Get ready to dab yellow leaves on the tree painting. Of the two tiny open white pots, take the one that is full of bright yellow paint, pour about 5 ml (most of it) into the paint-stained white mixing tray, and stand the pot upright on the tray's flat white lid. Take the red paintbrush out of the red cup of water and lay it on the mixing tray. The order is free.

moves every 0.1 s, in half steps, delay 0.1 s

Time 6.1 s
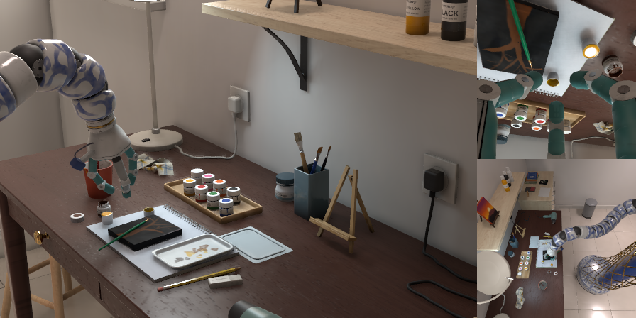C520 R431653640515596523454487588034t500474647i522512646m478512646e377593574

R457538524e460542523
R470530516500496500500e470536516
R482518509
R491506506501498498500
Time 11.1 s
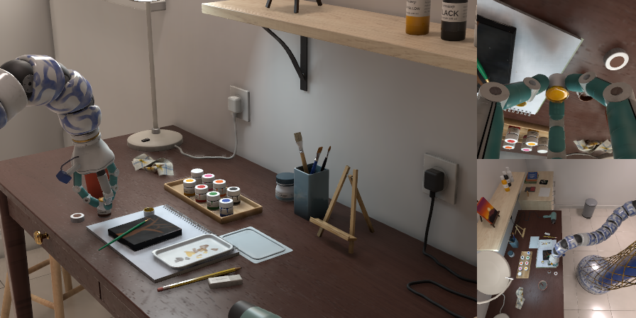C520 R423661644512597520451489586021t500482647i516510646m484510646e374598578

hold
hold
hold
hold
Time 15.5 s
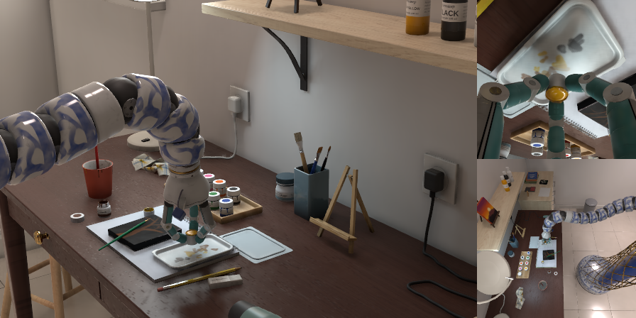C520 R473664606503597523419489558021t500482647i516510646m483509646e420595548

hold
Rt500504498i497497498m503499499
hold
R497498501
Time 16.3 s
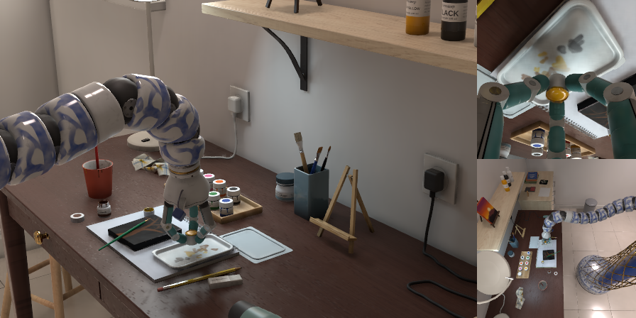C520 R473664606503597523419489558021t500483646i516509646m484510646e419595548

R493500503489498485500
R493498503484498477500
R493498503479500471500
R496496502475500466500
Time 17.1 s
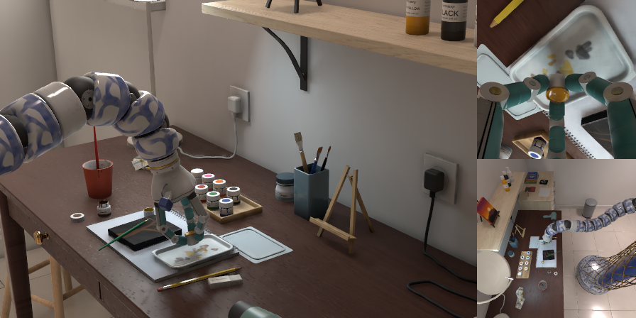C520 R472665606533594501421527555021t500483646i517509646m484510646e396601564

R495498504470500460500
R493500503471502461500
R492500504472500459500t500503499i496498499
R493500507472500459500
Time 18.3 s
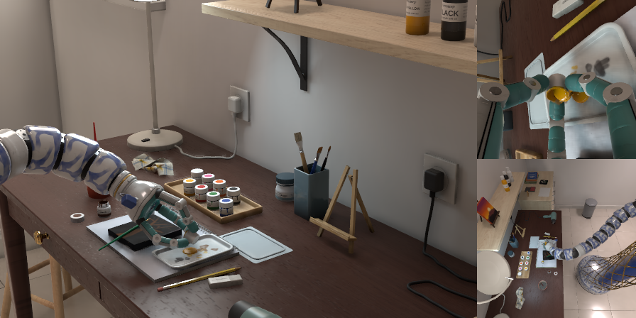C520 R471664607582546465461588526021t500483646i516510646m484510646e372621581

R497500501492500487500
hold
R498498499498500496500
hold
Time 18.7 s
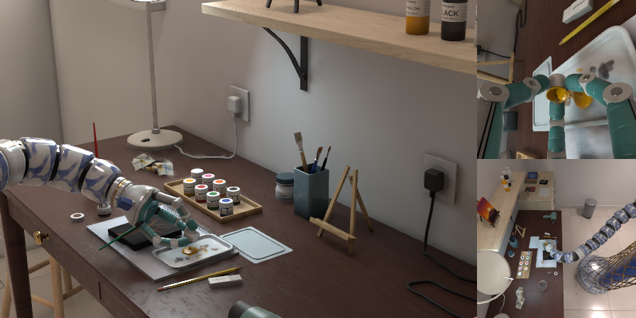C520 R471664608585538463468592522021t500483646i516510646m484510646e372623582

hold
R498500499502500501500
R500498500506500509500
R501498498511500515500i495498498
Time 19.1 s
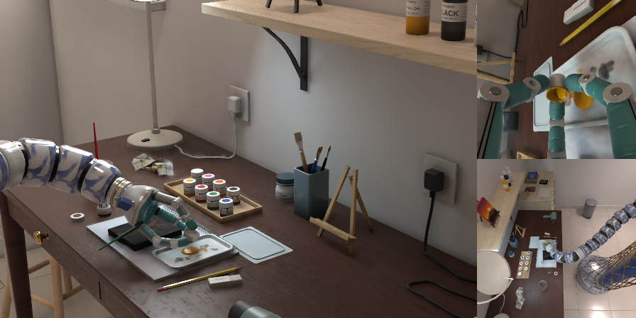C520 R471664608585539463468592522021t500483646i516510646m484510646e372623582

R502496497519500525500
R503496495527500535500
R506492495531500543500
R507492493533500547500
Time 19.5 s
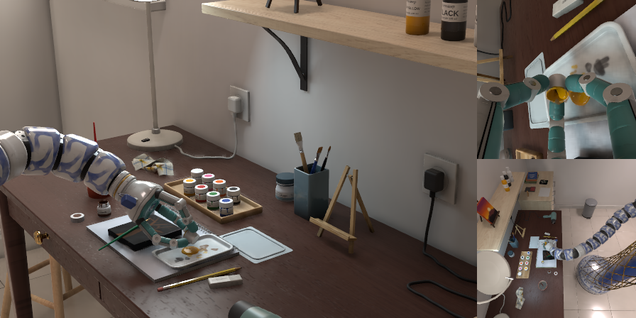C520 R471664607577556469453582533021t500483646i516510646m483510646e375617578

R507496493535500548500
R507496493536500549500
R506496495538500551500
R505496496538500551500
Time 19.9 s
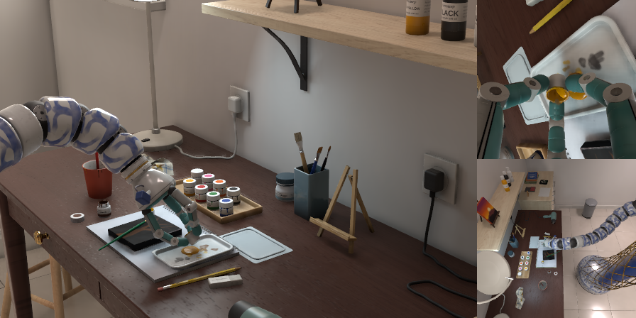C520 R472665607556581484433556548021t500483646i516510646m483510646e385607572

R505494496538500551500
R506496495535500551500
R503496495533498547500
R503496495529498542500
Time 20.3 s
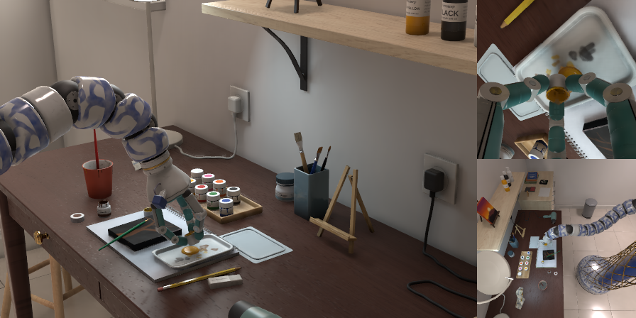C520 R473664607530595503421523557021t500483646i516510646m483510646e402599560

R499498497523498533500
R499500497516500523500
R498498499510500514500
hold
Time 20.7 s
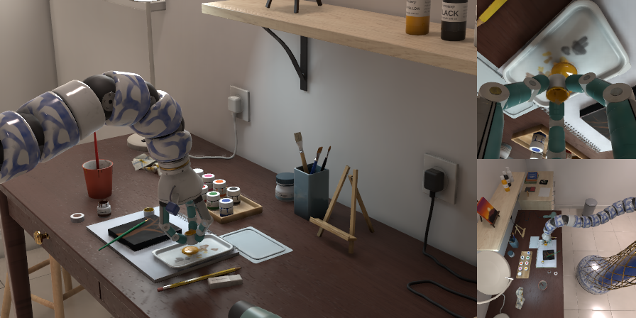C520 R473664607513598516418501558021t500483646i516510646m483510646e413596553

hold
hold
R498500499i496496498
hold
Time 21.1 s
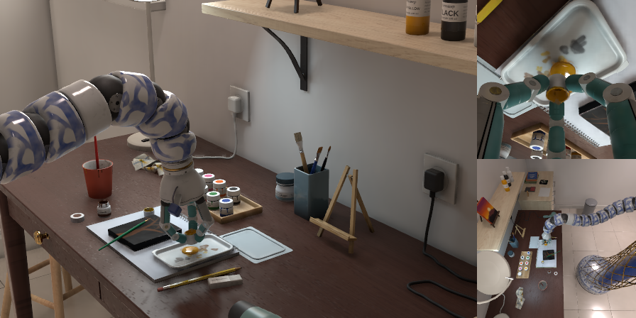C520 R473664606511598517418499558021t500483646i516510646m483510646e414595552

hold
hold
hold
hold
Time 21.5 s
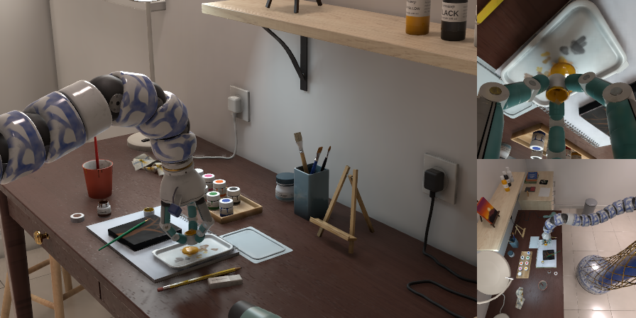C520 R473664606511598517418499558021t500482646i516510646m483510646e414596552

hold
hold
hold
hold
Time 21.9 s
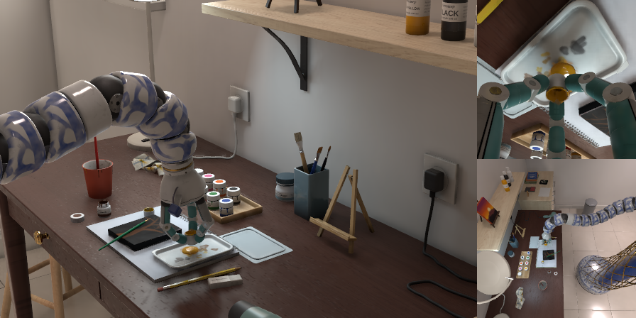C520 R473664606511598517418499558021t500482646i516510646m483510646e414596552

hold
hold
R503498502500504500500
R511498505503510499500
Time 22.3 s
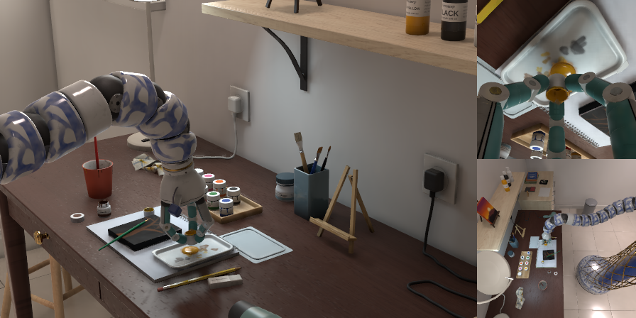C520 R473664606511598517418499558021t500482646i516510646m483510646e414595552

R526498508506520499500
R538500512507528500500
R550500520510536500500
R557500523512540501500
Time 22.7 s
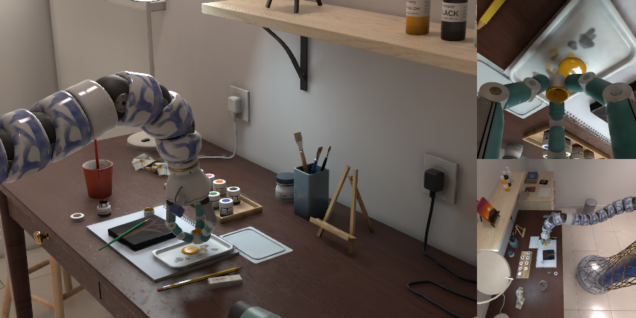C520 R478664608513597519426496568021t500482646i516510646m483510646e420594552

R563498524513544499500
R565498523514546500500
R565498523514546500500
R562498523513546499500i496498498m503498499
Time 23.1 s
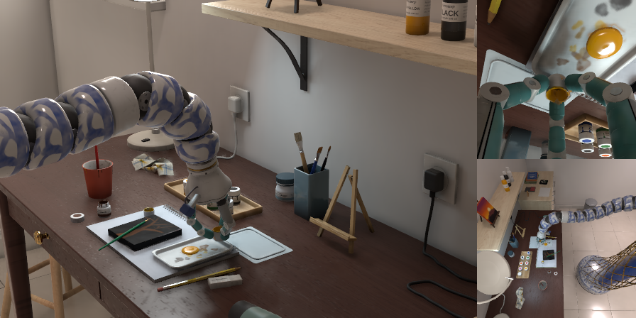C520 R489665612517596522447491584021t500482646i516509646m483510646e429589553

R554506520510540500500
R548508519511534498500
R531518512508524498500
R517522507506516499500
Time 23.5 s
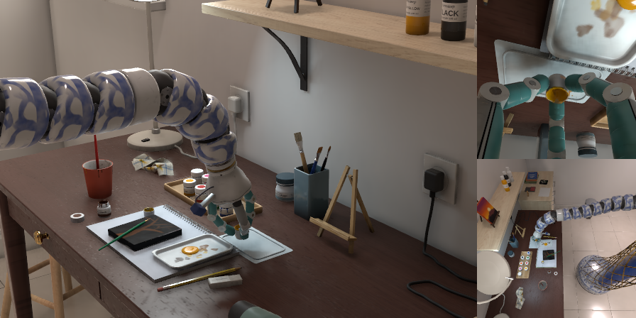C520 R499666616522595523468485593021t500483646i516510646m483510646e436582557

R508522503
R502520501
R500512500
hold
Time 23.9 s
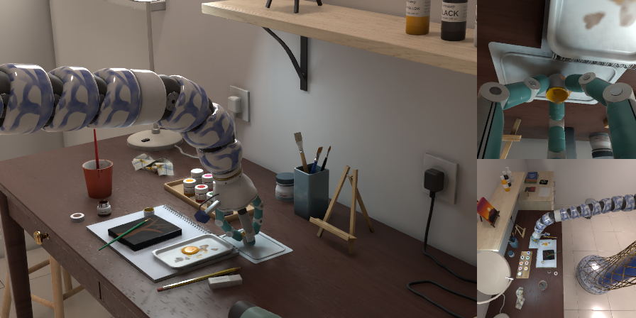C520 R501671616523594524472483595021t500483646i516510646m483510646e436581559

R500500500
Rt500502499i497498499
Rt500501500i499499500m501499500
Rt500499500i501501500m499501500
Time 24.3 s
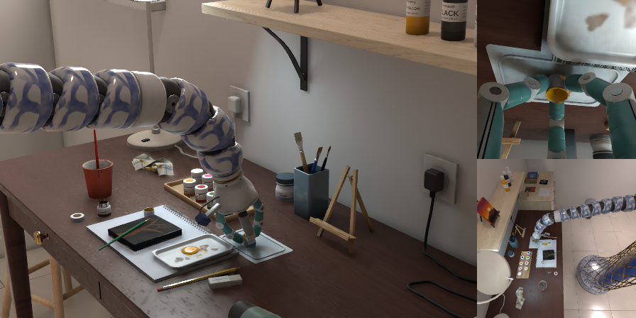C520 R501671617524594524472483595021t500482646i516510646m483510646e436582560

Rt500497500i503502500m497502500
Rt500495500i504503500m495503500
Rt500493500i505502500
Rt500495500m498501500
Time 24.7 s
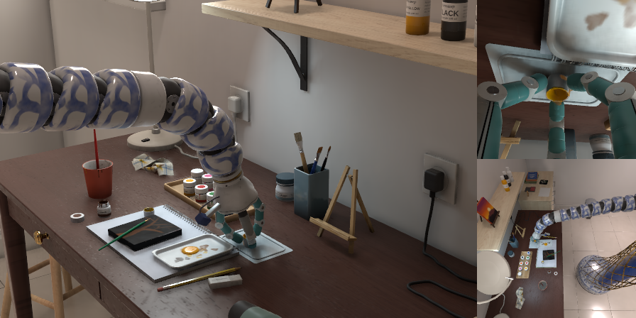C520 R501671617524594524472483595029t500478647i519512647m480512646e436582560

hold
hold
hold
hold
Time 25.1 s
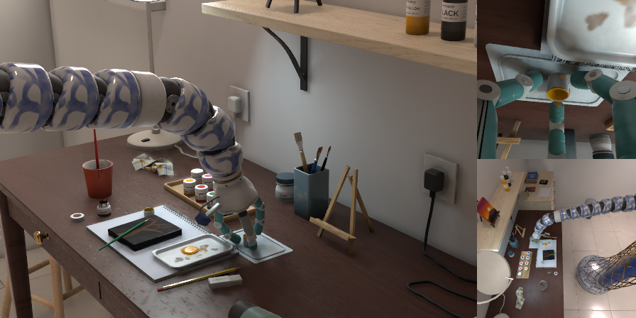C520 R501671617524594524472483595035t500474647i522513647m478513646e436582560

hold
R498496499
hold
hold
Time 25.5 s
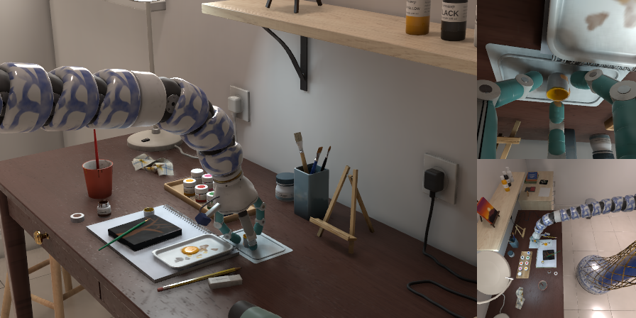C520 R501671616524594524472483595035t500474647i522513647m478513646e436582560

hold
R496494499
R494488498
R491474496
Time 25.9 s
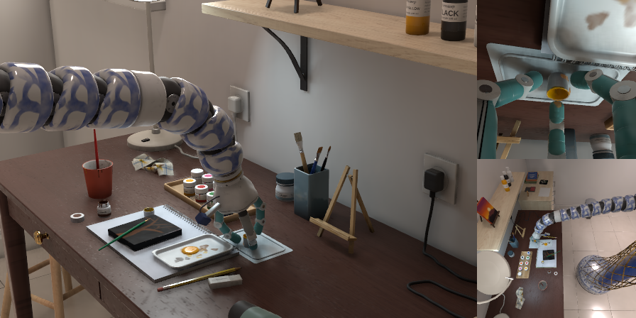C520 R501671616524594524472483595035t500474647i522513647m478513646e436581559

R488462492
R480450494502504501500
R472446495502506504500e494468469
R462444498504512505500e484470470
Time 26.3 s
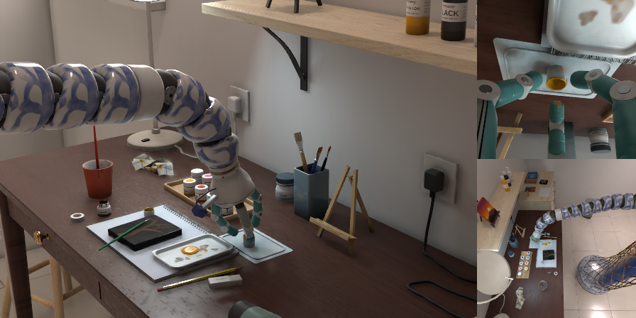C520 R499664616524594524473483595035t500474647i522513647m478513646e435577554

R447444502506518509500
R431442508509526511500
R413440517511534515500
R399440523514542519500
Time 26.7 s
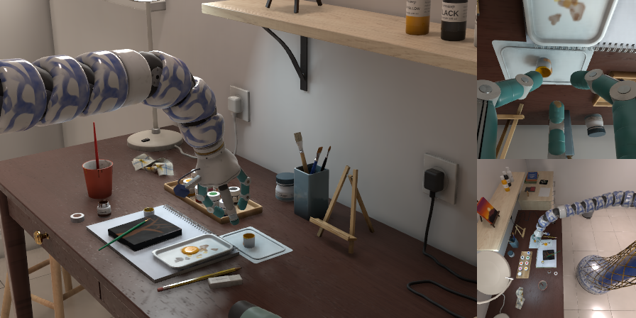C520 R489654617523594525486478597035t500474647i522513647m478513646e429574549

R390440529517546521500e421518499
R391444527517546521500e412524507
R415452524513536516500e416528522
R441468515508526513500e427534535
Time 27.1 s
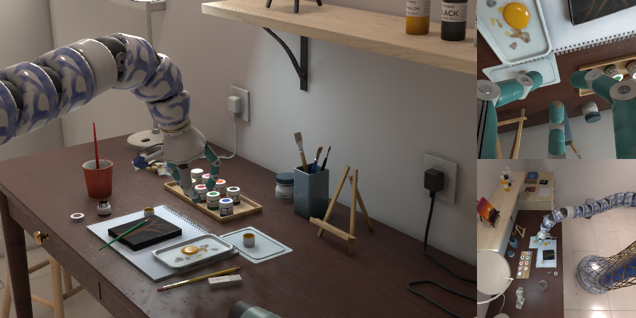C520 R471644621520594528514469594035t500474647i522513647m478513646e414577550

R460482509504518508500e438534540
R465490508503516507500e445528537
R464490507503514507500e450520534
R465488508503514507500e453516533
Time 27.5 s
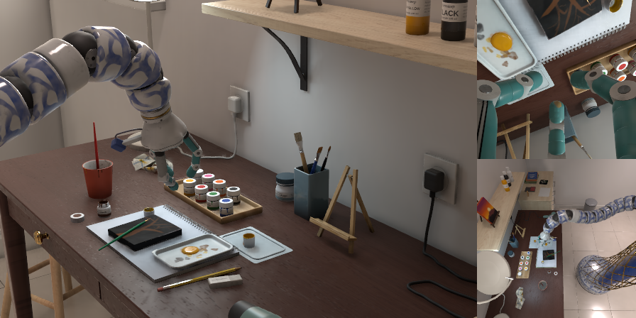C520 R464639623519594529527466590035t500474647i522513647m478513646e404582556

R464488509504514505500e455512530
R450476516506522509500e441508539
R426466529510534514500e420504549
R414456547513544516500e414498557
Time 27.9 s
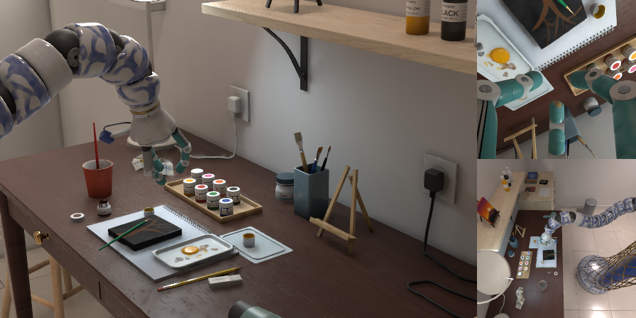C520 R457636625517593531538465585035t500474647i522513647m478513646e394583562

R412458563514550519500
R421464582515550520500
R433468597516552519500
R440472607516552519500
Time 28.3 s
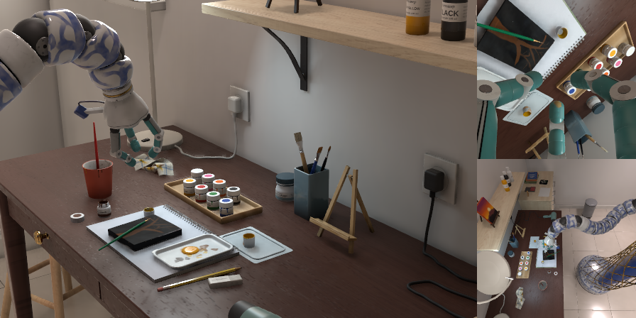C520 R443629637516592535565464567035t500474647i522513647m478513646e384582571

R443474611518552520500
R441476613518552520500
R441476613518552520500
R440476612518550520500
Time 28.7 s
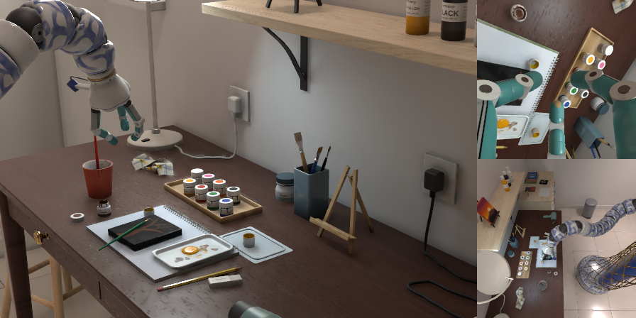C520 R433624657517591538586468539035t500474647i522513647m478513646e384579580

R439478606517546517500
R434484598515536513500
R427490591512526511500
R431494579508516506500
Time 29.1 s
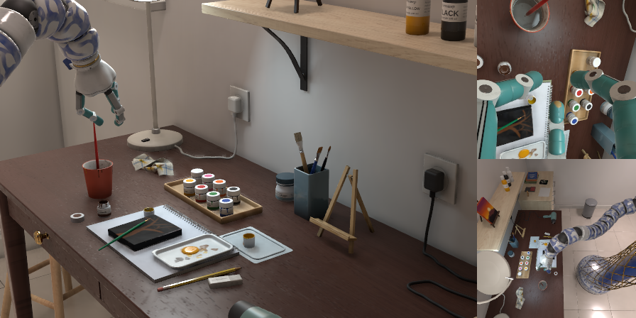C520 R423621675518589541596475512035t500474647i522513647m478513646e381575589

R433500565
R446506546
R460502530
R474500516
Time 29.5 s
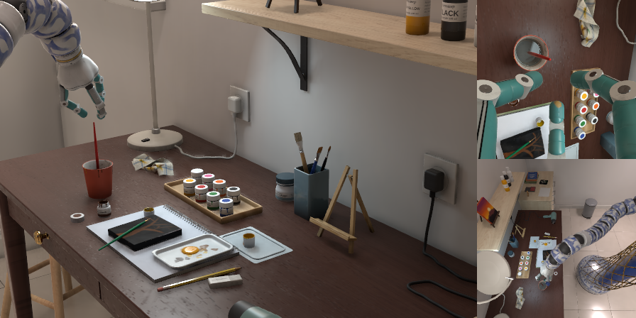C520 R412621686519589542597476506035t500474647i522513647m478513646e377572595

R485500507502500501500
hold
hold
hold
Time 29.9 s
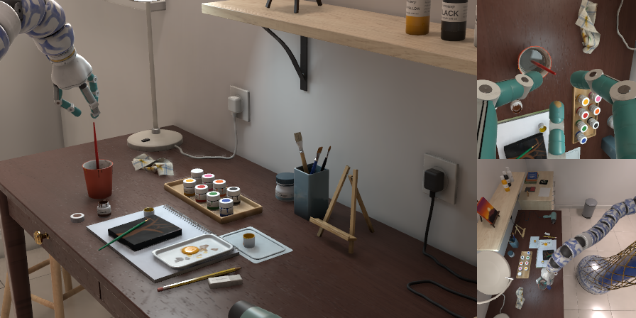C520 R410621688519588543597477506035t500474647i522513647m478513646e376572596

R501504503
R503510507
R506520512
R509530516
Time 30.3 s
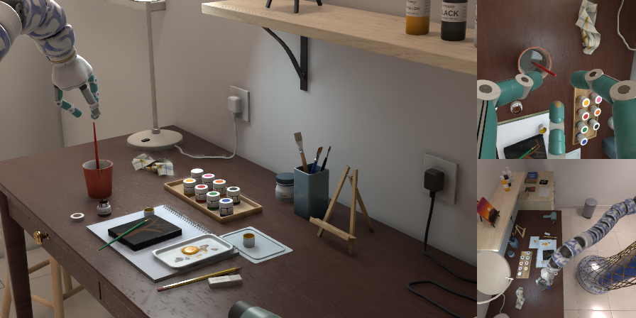C520 R410623689519588543597477506035t500474647i522513647m478513646e377572596

R507540515
R504546512
R500544507
R501538503
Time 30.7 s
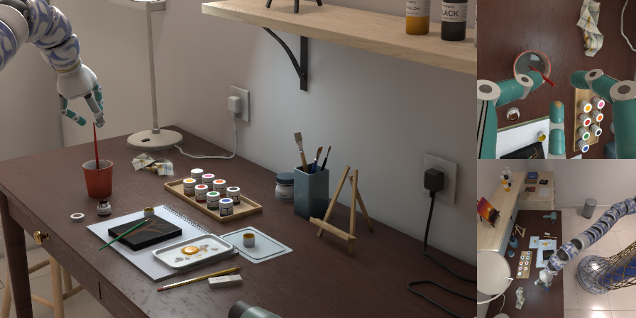C520 R412630692518589543597477506035t500474647i522513647m478513646e379573598

R501526498
R501516498
R498506499
hold
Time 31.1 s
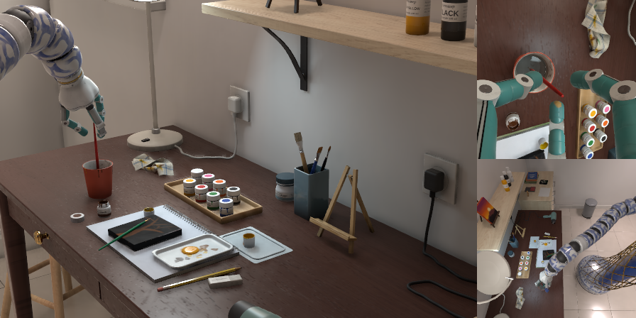C520 R412635692519588543597477506035t500474647i522513647m478513646e380576598

Rt500505500i496498500m504497500
hold
Rt500505500i496498500m504498500
Rt500505500i496497500m504498500
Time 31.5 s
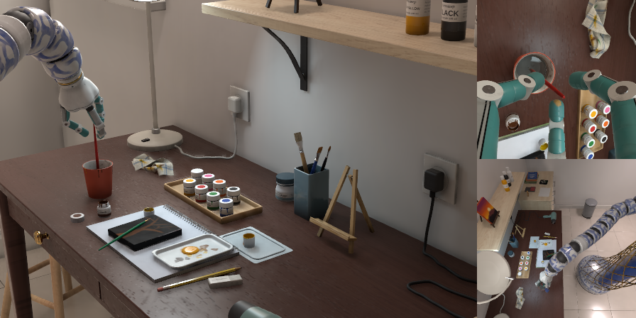C520 R412635692519588543597477506027t500479647i519511647m481511647e379576598

Rt500505500i496497500m504498500
Rt500505500i496497500m504497500
Rt500505500i495498500m504497500
Rt500505500i495498500m504497500
